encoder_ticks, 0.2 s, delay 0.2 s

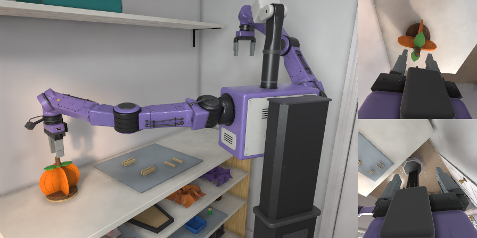R joints 147 0 13 33 57 -154 73, 539 -199 555, 0 0 -100, 0 -100 0, 94. L joints 117 93 73 49 -57 -118 -70, 305 791 190, 1 0 -100, -91 -41 -1, 50. Torso joints 771. Base. Camera -780 662 599, 91 -32 -27, -34 -94 0
3726,2044,2201,2423,2698,301,2880,94,3382,3109,2877,2609,1394,700,1250,50,771,0,0,2048

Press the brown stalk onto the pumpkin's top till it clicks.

3725,2044,2202,2422,2699,300,2881,94,3425,3077,2926,2575,1405,580,1306,50,771,0,0,2048
